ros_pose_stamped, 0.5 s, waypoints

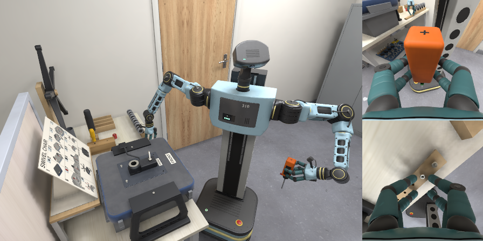R 44 -617 686, 0 0 -100, -100 -9 0, 20, tips 19 -18 131, 19 18 131, -19 18 131, -19 -18 131. L 110 307 815, -21 -89 -40, -97 23 0, 35, tips 18 27 130, 19 -24 130, -19 -25 130, -19 26 131. Base. Camera 1077 141 1635, -77 -37 -52, -43 90 -2
right_pose: {position: {x: 0.0443, y: -0.6166, z: 0.6859}, orientation: {x: 0.740, y: -0.673, z: 0.000, w: 0.002}}
right_gripper: {position: 0.0202}
right_thumb: {thumb_x: 0.0186, thumb_y: -0.0181, thumb_z: 0.1313}
right_index: {index_x: 0.0186, index_y: 0.0183, index_z: 0.1315}
right_middle: {middle_x: -0.0186, middle_y: 0.0177, middle_z: 0.1314}
right_ring: {ring_x: -0.0186, ring_y: -0.0180, ring_z: 0.1309}
left_pose: {position: {x: 0.1102, y: 0.3072, z: 0.8150}, orientation: {x: 0.520, y: -0.655, z: 0.342, w: 0.429}}
left_gripper: {position: 0.0351}
left_thumb: {thumb_x: 0.0182, thumb_y: 0.0270, thumb_z: 0.1304}
left_index: {index_x: 0.0186, index_y: -0.0243, index_z: 0.1298}
left_middle: {middle_x: -0.0186, middle_y: -0.0254, middle_z: 0.1299}
left_ring: {ring_x: -0.0186, ring_y: 0.0259, ring_z: 0.1307}
base: {forward: 0.0000, left: 0.0000, turn_left: 0.000}

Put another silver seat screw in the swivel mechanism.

right_pose: {position: {x: 0.0443, y: -0.6166, z: 0.6774}, orientation: {x: 0.740, y: -0.673, z: 0.000, w: 0.001}}
right_gripper: {position: 0.0192}
right_index: {index_x: 0.0186, index_y: 0.0182, index_z: 0.1315}
right_middle: {middle_x: -0.0186, middle_y: 0.0178, middle_z: 0.1313}
right_ring: {ring_x: -0.0186, ring_y: -0.0173, ring_z: 0.1309}
left_pose: {position: {x: 0.1102, y: 0.3080, z: 0.8153}, orientation: {x: 0.520, y: -0.654, z: 0.342, w: 0.430}}
left_gripper: {position: 0.0201}
left_thumb: {thumb_x: 0.0183, thumb_y: -0.0010, thumb_z: 0.1194}
left_index: {index_x: 0.0226, index_y: 0.0147, index_z: 0.1088}
left_middle: {middle_x: -0.0146, middle_y: 0.0156, middle_z: 0.1059}
left_ring: {ring_x: -0.0146, ring_y: -0.0131, ring_z: 0.1107}
base: {forward: 0.0001, left: 0.0002, turn_left: 0.000}
